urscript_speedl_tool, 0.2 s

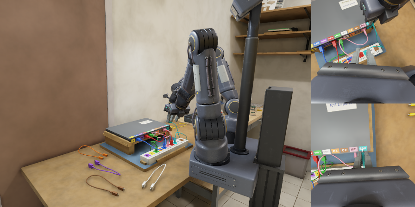R 97 385 1270, -19 97 18, 69 0 72, 9. L 116 332 1119, -21 80 56, 95 2 32, 21. Base. Camera 543, 0 21 98, 100 -2 0

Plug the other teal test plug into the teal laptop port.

speedl(in_tool([-0.051, 0.000, -0.010, 0.00, 0.00, 0.00]), a=5) # right
rq_move(255) # right
speedl(in_tool([0.028, -0.036, -0.043, 0.06, -0.06, -0.01]), a=5) # left
rq_move(207) # left
set_base([0.000, 0.000, 0.00])
